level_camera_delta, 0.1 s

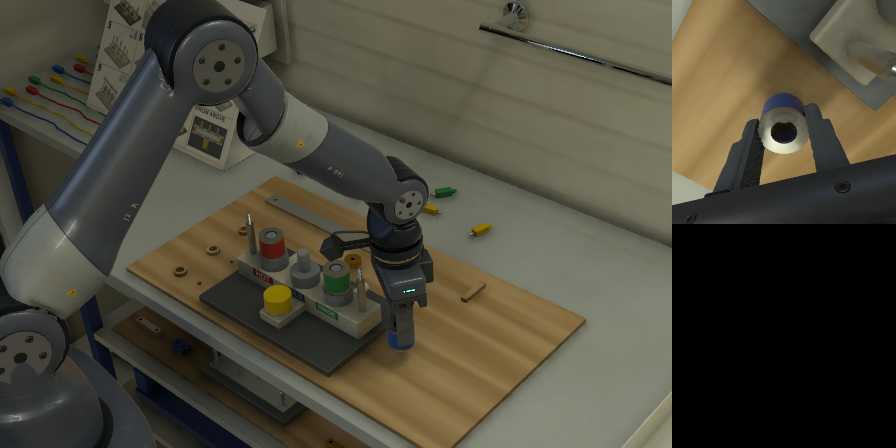R 22 942 1092, 1 100 1, -22 -1 98, 35. Base. Camera 1768, -4 57 82, 100 7 0

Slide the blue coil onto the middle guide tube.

R490450510500495500494 B500500500
